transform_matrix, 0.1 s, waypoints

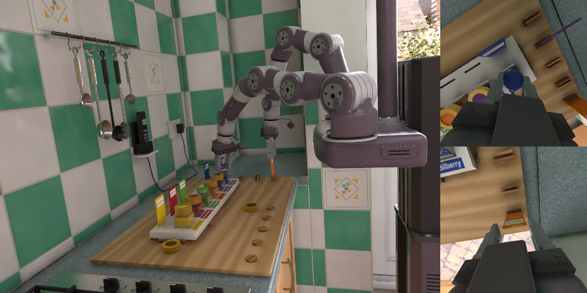R 346 -358 133, 7 -1 -100, 0 -100 1, 64. L 534 -227 114, 23 -21 -95, -66 -75 1, 41. Base. Camera 122 1064 443, 30 -94 -18, -95 -29 -10
right matrix: 0.998 0.000 0.067 0.346 0.000 -1.000 -0.006 -0.358 0.067 0.006 -0.998 0.133; gripper: 0.064
left matrix: 0.716 -0.660 0.229 0.534 -0.626 -0.752 -0.208 -0.227 0.310 0.006 -0.951 0.114; gripper: 0.041
base: 0.000 0.000 0.000

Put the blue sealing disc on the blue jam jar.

right matrix: 0.998 0.000 0.066 0.347 0.001 -1.000 -0.006 -0.359 0.066 0.006 -0.998 0.114
left matrix: 0.716 -0.660 0.230 0.533 -0.626 -0.752 -0.209 -0.227 0.310 0.005 -0.951 0.109; gripper: 0.031
